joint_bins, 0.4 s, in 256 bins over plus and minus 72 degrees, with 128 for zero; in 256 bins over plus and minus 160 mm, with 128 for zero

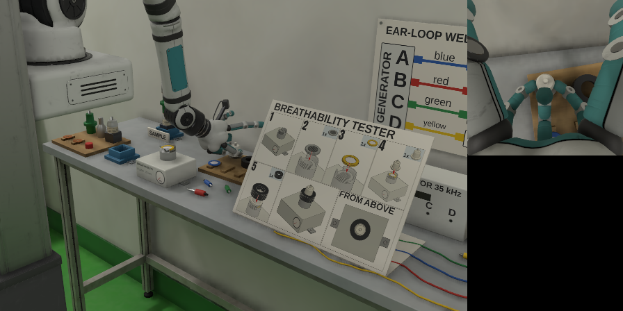R joints -21 77 90 -148 43 -44, 711 157 43, 81 -7 -59, -53 -54 -65, 92, tips 0 -119 127, 110 -36 130, 14 17 144, 12 -18 94, -20 -8 144. Torso joints 871. Camera -411 -922 624, 67 65 -36, 70 -72 0

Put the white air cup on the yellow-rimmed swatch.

127 116 141 127 129 129 143 128 128 128 128 128 128 128 128 128 128 128 128 128 128 128 128
